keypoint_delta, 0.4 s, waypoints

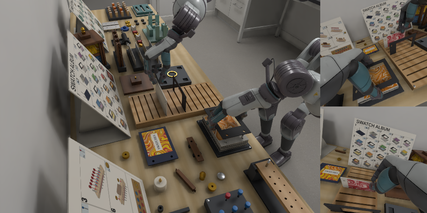R -14 532 744, 1 95 -30, -100 -1 -9, 0, tips 21 45 154, 24 71 155, 9 54 93. L 231 573 557, -7 96 26, 96 -1 28, 96, tips 21 0 154, 30 -122 156, 6 -112 155. Base. Camera 650, 0 67 74, 100 1 0

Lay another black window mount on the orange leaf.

R498509500507501501498501500t500500500i500499500m500500500 L502510494482496508510496517t501484502i500510502m500503500 B500500500
